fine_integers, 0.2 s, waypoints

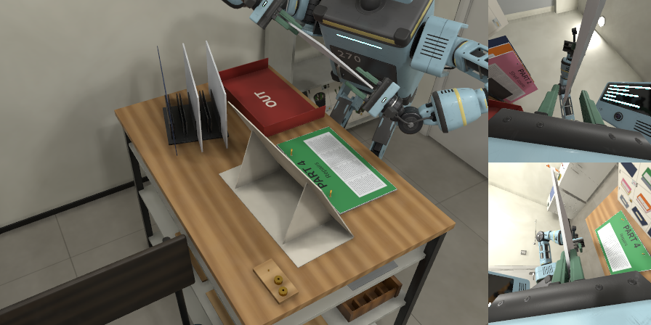R 557 -35 436, -12 88 -45, 61 -29 -73, 5. L 458 117 288, 17 -87 47, -62 27 73, 40. Base. Camera 1614 572 1020, -60 -45 -66, -60 80 0
55676,-3464,43642,-19122,-7427,-2961,483,45811,11658,28818,10893,-2234,7066,4017,0,0,0

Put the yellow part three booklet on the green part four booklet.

55647,-3430,43715,-19114,-7355,-3006,0,46026,10697,29419,10903,-2229,7065,4017,-5,2,-1
